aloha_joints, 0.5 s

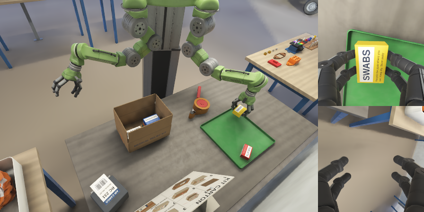R joints 63 -45 96 69 37 -103 25, 307 -598 200, 33 -47 -82, 47 -67 58, 86, tips 19 -51 147, 18 51 147, -18 51 146, -18 -51 147. L joints 38 -13 69 55 56 -142 -127, 410 457 71, 0 0 -100, 82 58 0, 50, tips 18 33 146, 18 -33 146, -18 -33 146, -18 33 146. Torso joints 655. Base. Camera 1086 -235 910, -66 15 -73, 14 99 7
[0.669, -0.235, 1.199, 0.960, 0.975, -2.485, -2.221, 0.39, 0.018, 0.033, 0.146, 0.018, -0.033, 0.146, -0.018, -0.033, 0.146, -0.018, 0.033, 0.146, 1.100, -0.786, 1.677, 1.205, 0.638, -1.793, 0.434, 0.68, 0.019, -0.051, 0.147, 0.018, 0.051, 0.147, -0.018, 0.051, 0.146, -0.018, -0.051, 0.147, 0.655, 0.000, 0.000, 0.000]

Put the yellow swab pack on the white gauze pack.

[0.576, -0.282, 1.286, 0.935, 1.005, -2.523, -2.107, 0.28, 0.018, 0.025, 0.145, 0.018, -0.021, 0.144, -0.018, -0.021, 0.144, -0.018, 0.020, 0.144, 1.101, -0.784, 1.676, 1.202, 0.639, -1.793, 0.433, 0.67, 0.019, -0.051, 0.147, 0.018, 0.051, 0.147, -0.018, 0.051, 0.146, -0.018, -0.051, 0.146, 0.655, 0.000, 0.000, 0.000]
